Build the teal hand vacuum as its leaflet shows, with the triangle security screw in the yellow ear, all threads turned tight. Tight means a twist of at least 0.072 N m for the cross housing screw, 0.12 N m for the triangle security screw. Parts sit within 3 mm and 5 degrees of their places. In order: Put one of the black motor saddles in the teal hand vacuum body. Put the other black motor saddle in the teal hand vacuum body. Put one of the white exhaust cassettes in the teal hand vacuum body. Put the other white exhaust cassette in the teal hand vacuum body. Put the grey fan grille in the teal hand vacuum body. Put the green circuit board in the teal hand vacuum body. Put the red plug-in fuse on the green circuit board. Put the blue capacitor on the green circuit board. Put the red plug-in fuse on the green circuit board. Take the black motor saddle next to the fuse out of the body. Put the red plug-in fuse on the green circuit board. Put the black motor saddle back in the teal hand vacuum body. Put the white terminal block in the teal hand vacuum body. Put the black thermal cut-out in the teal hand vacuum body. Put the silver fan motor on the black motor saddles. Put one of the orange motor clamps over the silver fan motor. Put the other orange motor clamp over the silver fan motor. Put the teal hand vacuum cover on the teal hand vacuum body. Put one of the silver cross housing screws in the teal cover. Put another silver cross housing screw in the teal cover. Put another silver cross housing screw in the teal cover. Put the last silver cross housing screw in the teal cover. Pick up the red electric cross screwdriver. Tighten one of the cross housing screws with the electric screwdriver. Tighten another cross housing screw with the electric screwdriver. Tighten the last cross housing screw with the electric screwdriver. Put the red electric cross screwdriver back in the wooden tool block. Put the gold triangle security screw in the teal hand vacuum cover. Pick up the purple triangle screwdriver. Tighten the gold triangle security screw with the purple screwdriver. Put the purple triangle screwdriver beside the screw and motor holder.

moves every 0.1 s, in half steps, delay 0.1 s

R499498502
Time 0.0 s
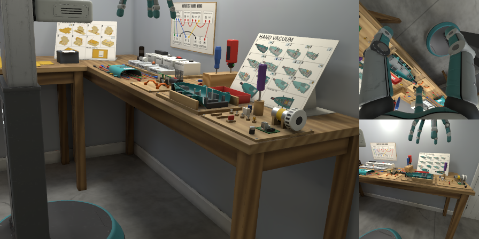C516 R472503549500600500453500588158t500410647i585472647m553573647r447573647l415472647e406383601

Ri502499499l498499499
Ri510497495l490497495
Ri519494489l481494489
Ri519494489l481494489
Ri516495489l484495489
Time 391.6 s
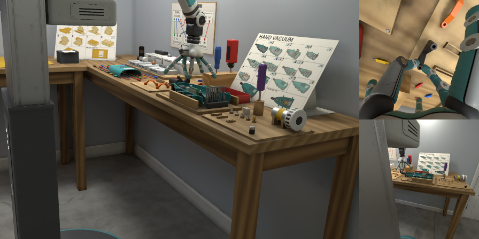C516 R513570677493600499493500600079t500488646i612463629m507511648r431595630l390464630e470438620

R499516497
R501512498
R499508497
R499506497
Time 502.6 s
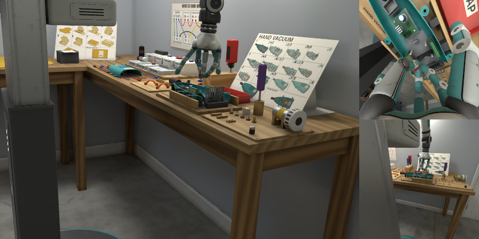C516 R525554590495600501553503415005t500490647i594470643m506508647r493508647l406469643e477405574

R538498404505502491500
R537502405504502490500
R537508405504502490500
R534512406505502491500
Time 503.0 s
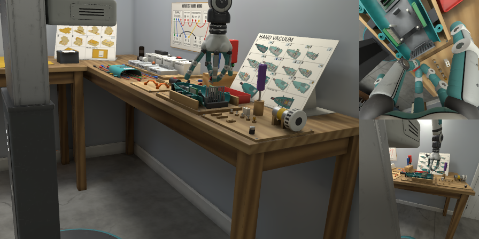C516 R534555570501600505552503415005t500490647i594470643m506508647r493508647l406469643e480405561

R536514407505502491500
R536516407504502490500
R536520407504502490500
R533524408505502491500
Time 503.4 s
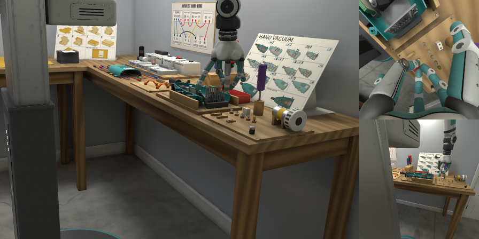C516 R542559549508599509551504414005t500490647i594470643m506508647r493508647l406469643e484410549

R533528412505502491500
R533532417502502492500
R528536428501500494500
R522538441503500495500
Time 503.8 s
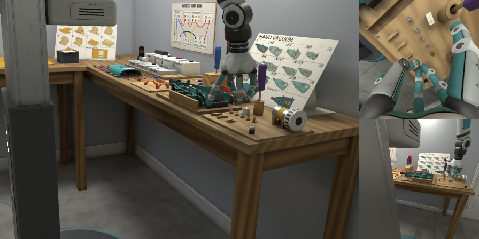C516 R550566531513598512550504414005t500490647i594470643m506508647r493508647l406469643e488418537

R516538456503502495500
R510536469
R504530482499500497500
R500522493499500497500m494494496r504497498l499500499
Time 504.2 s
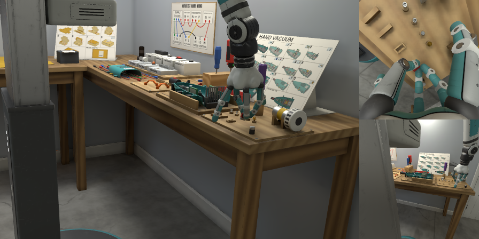C516 R553574524515598513550504413005t500490647i594470643m506508647r493508647l406469643e492426532

R498510499
hold
Rt500507496l501500500
hold
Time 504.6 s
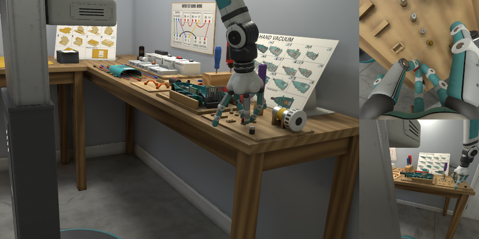C516 R553576524516598513550504413005t500490647i594470643m506508648r493508647l406469643e492428531

hold
hold
hold
R498496503
hold
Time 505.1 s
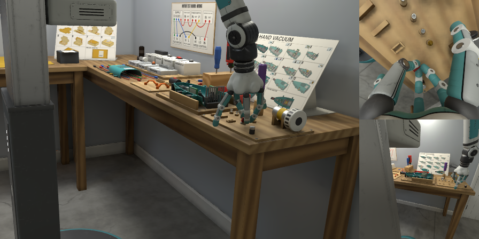C516 R553576524516598513550504413004t500491646i594470643m506508648r493508647l407469643e492427531

R497498501
hold
hold
R497502501
R497506501
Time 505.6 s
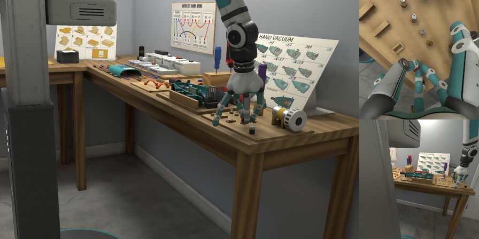C516 R553576524516598513550504413004t500491646i594470643m506508648r493508647l407469643e492428531

R497506501
R497504501
R497502501
R497502501
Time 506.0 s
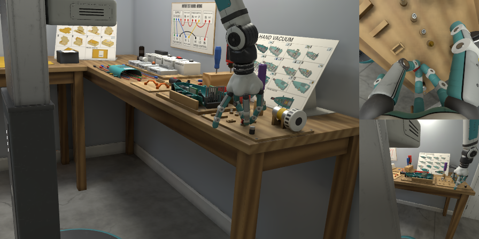C516 R553577524516598513550504413004t500491646i594470643m506508648r493508647l407469643e493429531

hold
Rt500505497
hold
hold
Rr504495496
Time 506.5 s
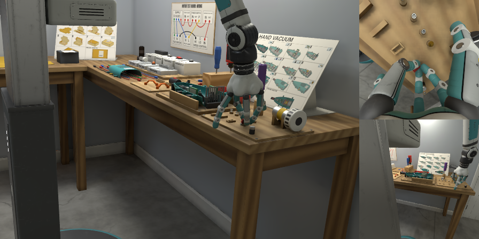C516 R553577524516598513550504413004t500491646i594470643m506508648r493508647l407469643e493429531

R497500501
hold
hold
R494498501t500503499m497497498r502498499
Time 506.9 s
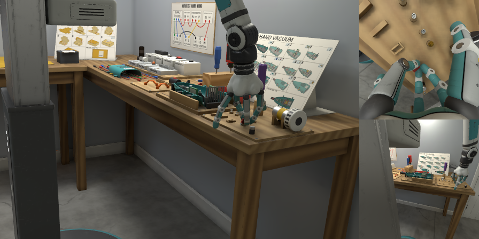C516 R553577524516598513550504413004t500490646i594470643m506508648r493508647l407469643e493429531

Rt500501500m500500501r500500501
R494498499t500499500m500501500r500501500
R494498499m500501500r500501500
R494498499t500499499m500501499r499501499
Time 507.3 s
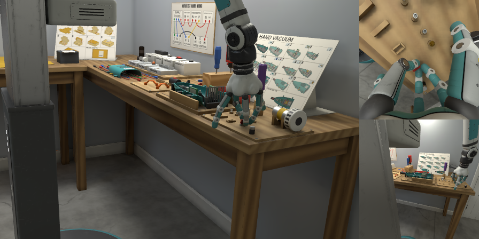C516 R552577524516598513550504413007t500489647i594470643m507509648r492509648l407469643e492428531

Rt500498499m501501499
R497496498t500497500i501500499m501502499r499501499l499500499
Ri509497494l490497494
R497498501t500499501i511496493r500501500l488496492
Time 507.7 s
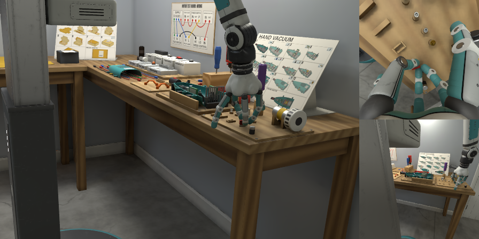C516 R552577523516598513550504413010t500487646i595469641m508510647r491510647l405469642e492428531

Ri515495490l488496492
Ri511496492l490497493
Ri508497494l493498495
Rt500497500i505498496m502502500r499502500l494498495
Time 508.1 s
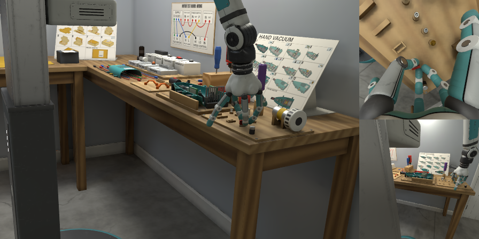C516 R552577523516598513550504413011t500487647i610464632m508511647r492511647l391464633e492428531

Rl496499497
Ri501500499r499502500
hold
hold
R496496500
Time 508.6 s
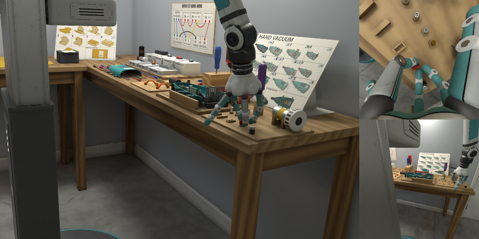C516 R552577523516598513550504413016t500484647i612463629m510513647r490513647l387463629e492428531

R493494503495500504500
R492494505488502512500
R495496504483502516500
R497498501484500518500
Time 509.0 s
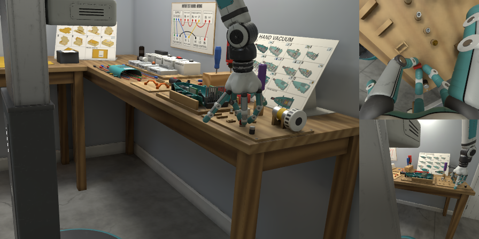C516 R551577524509599506549501413017t500484647i613463629m510513647r490513647l387463629e493428534

R497498498488500516500
R497498498494500510500
R496500500497500505500
hold
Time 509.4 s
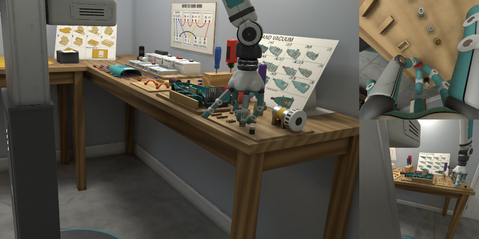C516 R550577523500600500549500413017t500484647i613463629m510513647r490513647l387463629e495430536

hold
hold
Rt500504500m497497500r502497500
Rt500506500m496495500r503496500
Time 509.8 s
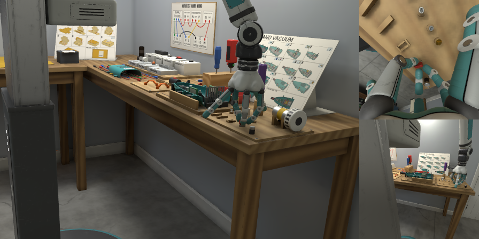C516 R550577523500600500549500413016t500484647i613463629m510513647r491513647l387463629e495430537

Rr503496500
Rt500506499m496495499r504495499
Rt500506500m495494501r504495500
Rt500501499m496496500r502497499
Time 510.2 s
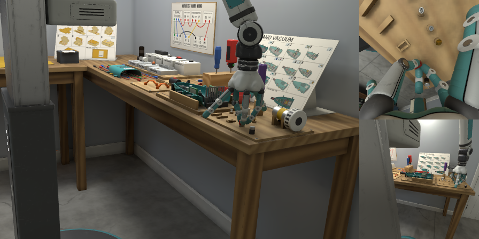C516 R550577523500600500549500413006t500490648i613463629m507509649r493509648l387463629e495430537

Rt500504497i499500501m497496496r503497497l501500501
Rt500506495i494502505m496494493r504495495l504501504
Rm496495494l506502506
Rt500508497i494502505m495494496r505495497l507502506
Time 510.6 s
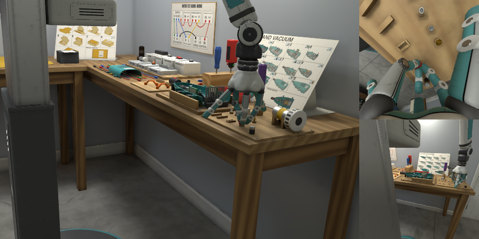C516 R550577523500600500549500413005t500490646i609465633m506508647r493508647l390464632e495430537

Rt500507497i494502505r504495497l507502505
Ri494502505
Ri494502504r504494497l502501501
Rt500503498i499500501m497496497r502497498l498499499
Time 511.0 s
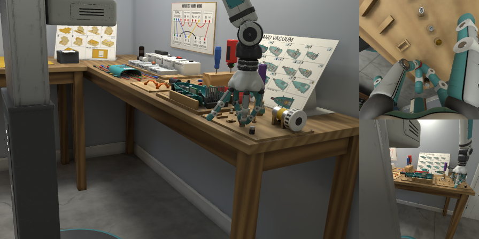C516 R550577523500600500549500413005t500491647i602467638m506508648r493509647l401467640e495430537

Rt500501500i504499497m500500499r501500500l495499497
Rt500499500m500501500r500501500l495498496
Rm501501500
Rt500499500r499501500
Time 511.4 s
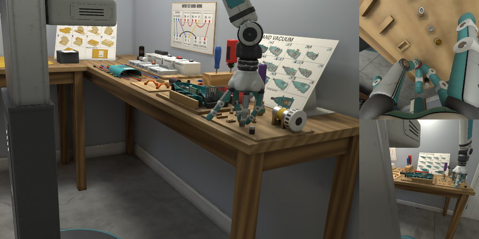C516 R550577523500600500549500413008t500489647i606466635m507510648r493510648l399467639e495430537

Rt500499500m501501500
Rt500496499m502503499r498503499
Rr498502499
Ri502499498r499502500l494498495
Rt500499500i504499496m500501500r500501500l495499496
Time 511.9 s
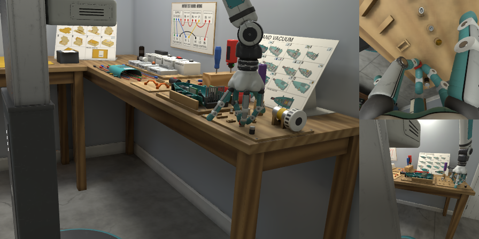C516 R550577523500600500549500413013t500486647i606466635m509512647r491512647l400467639e495430537

Ri505498496r501500500l490497492
Rt500501500i505498496m499499499
Rl492498494
Rr500499500l496499496
